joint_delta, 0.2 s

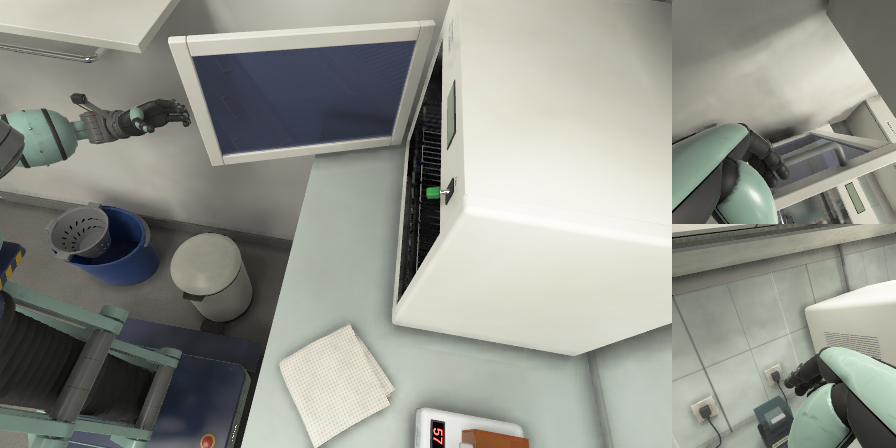R joints 59 69 -21 138 -129 89 -70, 499 -290 382, 66 47 -58, 68 -71 19, 96, tips 15 -12 123, 21 106 124, 4 106 125, -13 107 122. L joints -62 5 54 116 -6 51 159, 161 495 139, 76 -54 34, -58 -81 0, 57, tips 15 -11 125, 21 -83 126, 4 -83 126, -13 -83 122. Torso joints 414. Camera 592 -46 723, -4 52 -85, 99 16 6

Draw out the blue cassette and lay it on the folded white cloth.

L501464440535467497457519t500511500i500489500m500489500r500489500
